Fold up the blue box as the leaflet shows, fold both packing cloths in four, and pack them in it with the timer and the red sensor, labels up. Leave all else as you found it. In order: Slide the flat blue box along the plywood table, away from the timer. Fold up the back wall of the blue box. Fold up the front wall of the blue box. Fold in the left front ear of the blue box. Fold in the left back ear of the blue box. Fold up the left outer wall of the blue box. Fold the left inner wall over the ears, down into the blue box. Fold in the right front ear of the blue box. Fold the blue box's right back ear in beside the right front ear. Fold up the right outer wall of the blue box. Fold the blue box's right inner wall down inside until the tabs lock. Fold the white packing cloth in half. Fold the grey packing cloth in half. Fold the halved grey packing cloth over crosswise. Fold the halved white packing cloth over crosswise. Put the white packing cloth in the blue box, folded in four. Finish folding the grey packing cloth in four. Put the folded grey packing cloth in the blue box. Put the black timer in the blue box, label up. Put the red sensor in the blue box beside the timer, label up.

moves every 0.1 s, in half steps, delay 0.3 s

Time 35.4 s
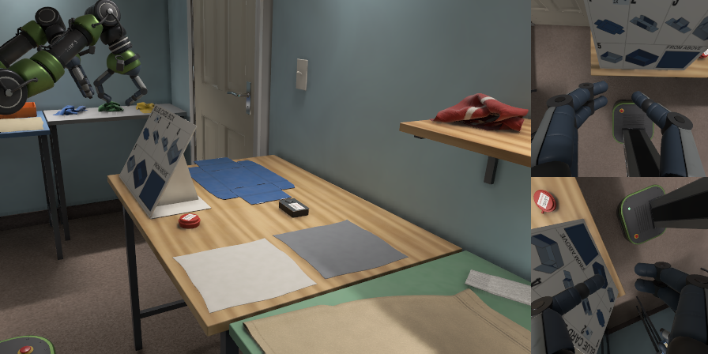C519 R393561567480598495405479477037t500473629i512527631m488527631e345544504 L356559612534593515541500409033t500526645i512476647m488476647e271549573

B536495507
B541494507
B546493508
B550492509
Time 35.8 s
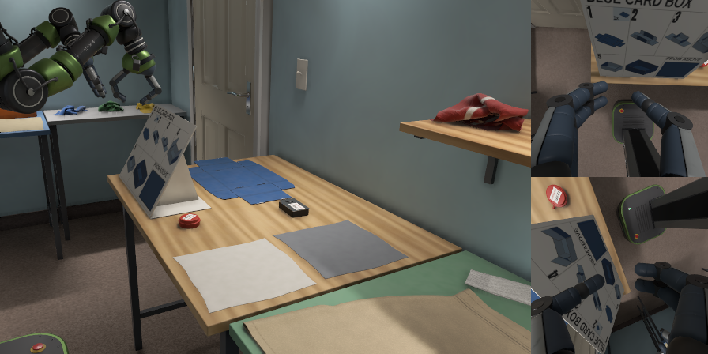C519 R405561573480598494405479475037t500473629i512527631m488527631e357544510 L367560618534593516542500409033t500526645i512476647m488476647e282549577

B554491509
B557491509
B560491510
B561491511
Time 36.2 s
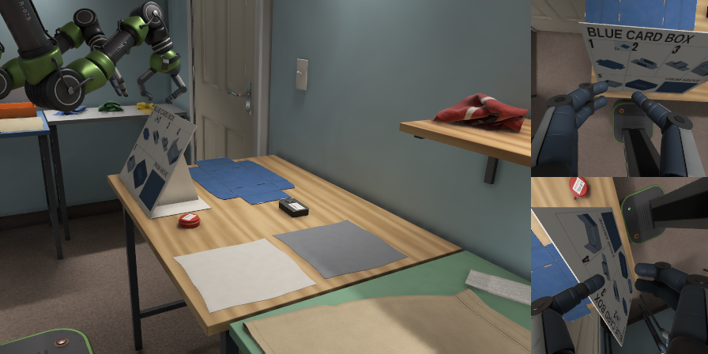C519 R423561584480598494406479473037t500473629i512527631m488527631e377544519 L384560628534593517545500410033t500526645i512476647m488476647e300549585

B562490511
B562490511
B562490511
B560491510
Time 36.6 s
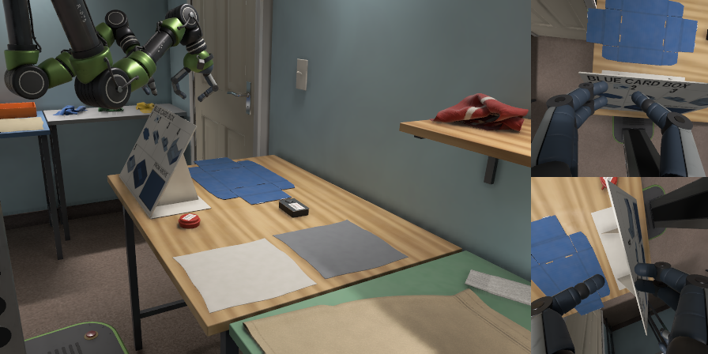C519 R446561597480598493407479470037t500473629i512527631m488527631e401544531 L405560640533593518547500412033t500526645i512476647m488476647e322549594

B559491510
B556491510
B554491509
B550492508
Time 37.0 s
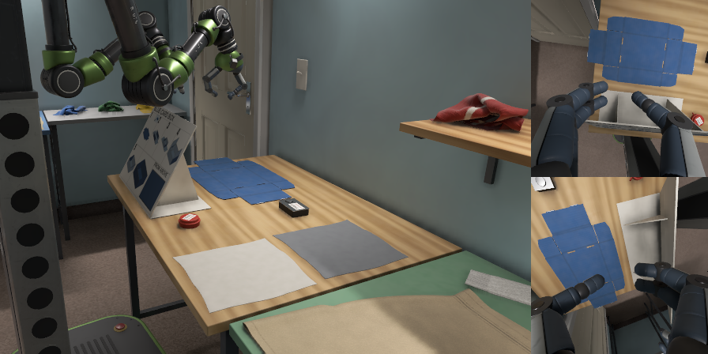C519 R467561611480598492408479467037t500473629i512527631m488527631e425544544 L426560653532593519550500413033t500526645i512476647m488476647e344549605

B546493508
B540494507
B535495506
B530495505
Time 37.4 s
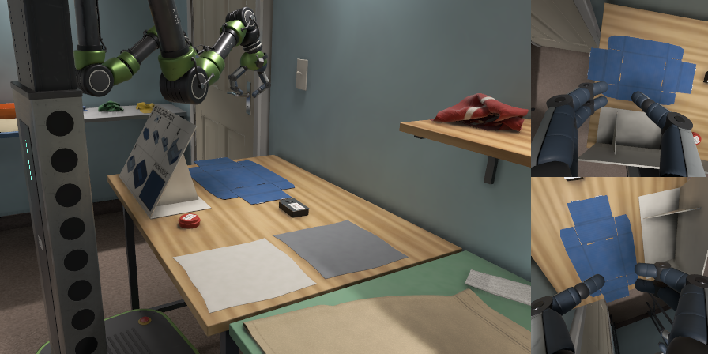C519 R486561624480598492409478465037t500473629i512527631m488527631e445544555 L443560664532593519552500415033t500526645i512476647m488476647e362549614

B524496505
B518497503
B511498502
hold
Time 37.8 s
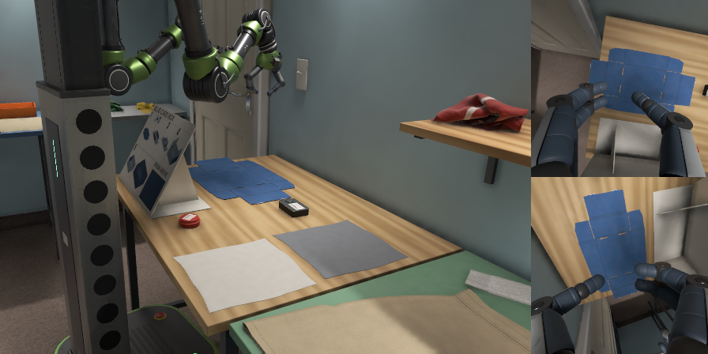C519 R496561632480598491409479463037t500473629i512527631m488527631e457544562 L453560671532593520554500416033t500526645i512476647m488476647e373549619

hold
hold
R509520512 L509522502498502503500
R525544527498498499500 L524548505495504506500
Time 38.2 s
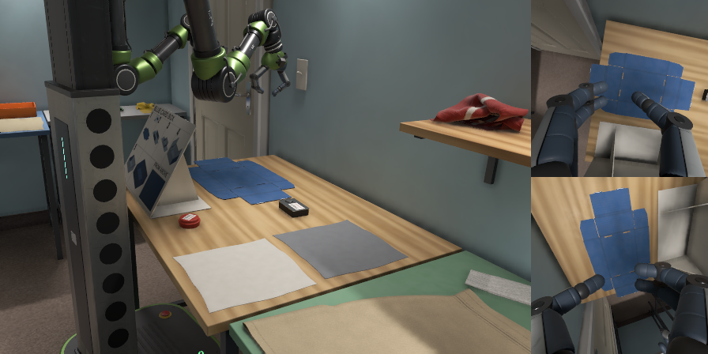C519 R498561633480598492410479463037t500473629i512527631m488527631e459544563 L455560672532593520554500416033t500526645i512476647m488476647e376549621

R538564536500498497500 L532566507493506510500
R538568536500498497500 L531572506494508511500
R533570533 L526570502494508511500
R526570528500498497500 L522570497494508511500
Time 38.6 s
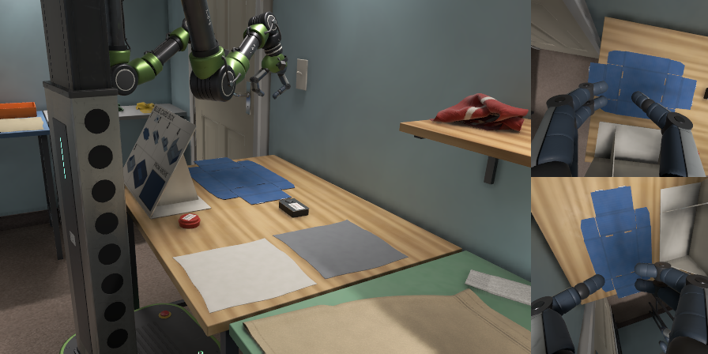C519 R502568638481598490410479462037t500473629i512527631m488527631e460543565 L458568673528594517552499415033t500526645i512476647m488476647e377549622

R526572525501498496500 L520570493494508511500
R525574524501498496500 L520572493494508511500
R526576522502498497500 L520574493495508509500
R524578521501496498500 L519574492495508509500
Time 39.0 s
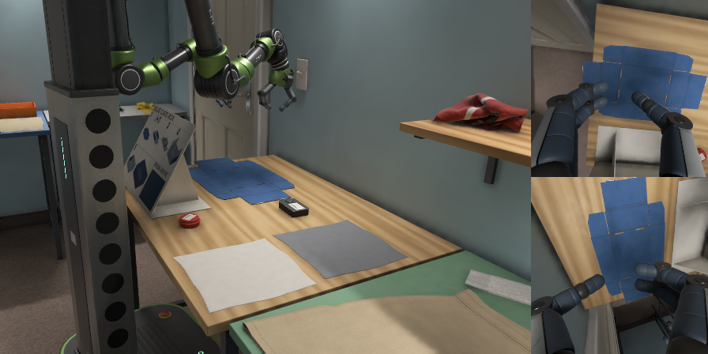C519 R507579642482598490410480462037t500473629i512527631m488527631e462542567 L462578673523596512548500412033t500526645i512476647m488476647e380549625

R522578517 L516574489494508511500
R519580512501496498500 L513572487494508511500
R515582509 L511572486496508512500
R514582505503496500500 L508574483496510512500
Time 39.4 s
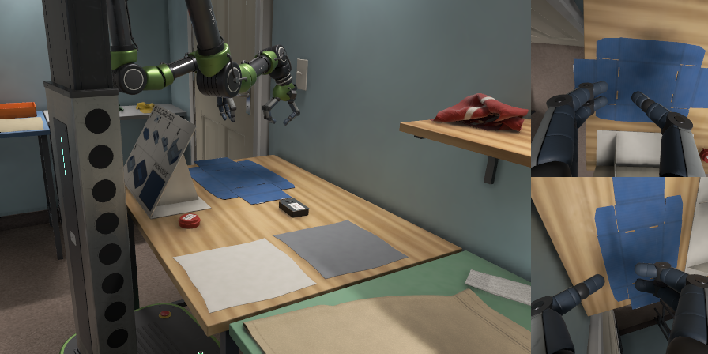C519 R511592646483598489411480460037t500473629i512527631m488527631e464541569 L465591672518598508544500410033t500526645i512476647m488476647e383549627

R510582503 L507574480496510512500
R508582499502496501500 L504574478496510512500
R505584496502496501500 L501572476496510512500
R502582494 L498572476496510512500
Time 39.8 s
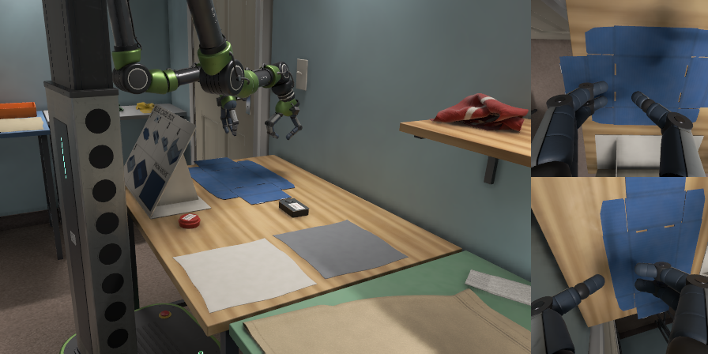C519 R514608648483598489411480458037t500473629i512527631m488527631e465540571 L467606669510599504538500408033t500526645i512476647m488476647e386549630

R497582490504496501500 L495570474496510512500
R496578489 L492568474496510512500
R496554489503498502500 L493546480497508508500
R498526493 L496522489
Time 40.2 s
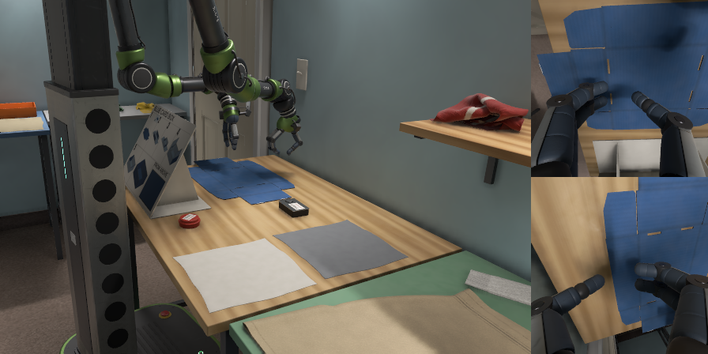C519 R515621648483598489412480456037t500473629i512527631m488527631e467539574 L467617666504600502534500406033t500526645i512476647m488476647e389548631

hold
hold
hold
hold
